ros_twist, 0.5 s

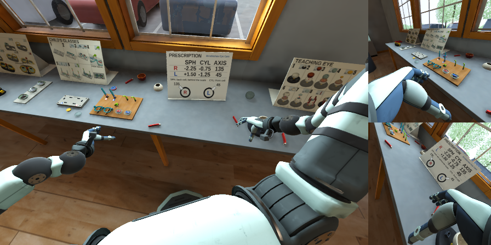R 350 -385 119, -1 18 -98, 100 9 1, 81, tips 13 -10 103, 18 89 104, 3 90 105, -11 90 102. L 492 259 147, 52 -52 -68, -71 -71 0, 81, tips 13 10 103, 18 -89 104, 3 -89 105, -11 -90 102. Base. Head -15 55. Camera 123 -18 639, 56 -15 -82, -26 -97 0

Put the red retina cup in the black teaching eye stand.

right_twist: {linear: {x: 0.059, y: 0.232, z: -0.035}, angular: {x: 0.54, y: -0.13, z: 0.22}}
right_gripper: {position: 0.081}
right_thumb: {thumb_x: 0.000, thumb_y: 0.000, thumb_z: 0.000}
right_index: {index_x: 0.000, index_y: 0.000, index_z: 0.000}
right_middle: {middle_x: 0.000, middle_y: 0.000, middle_z: 0.000}
right_ring: {ring_x: 0.000, ring_y: 0.000, ring_z: 0.000}
left_twist: {linear: {x: 0.000, y: 0.000, z: 0.000}, angular: {x: 0.00, y: 0.00, z: 0.00}}
left_gripper: {position: 0.081}
left_thumb: {thumb_x: 0.000, thumb_y: 0.000, thumb_z: 0.000}
left_index: {index_x: 0.000, index_y: 0.000, index_z: 0.000}
left_middle: {middle_x: 0.000, middle_y: 0.000, middle_z: 0.000}
left_ring: {ring_x: 0.000, ring_y: 0.000, ring_z: 0.000}
cmd_vel: {linear: {x: 0.000, y: 0.000}, angular: {z: 0.000}}
head: {pan: 0.00, tilt: 0.00}
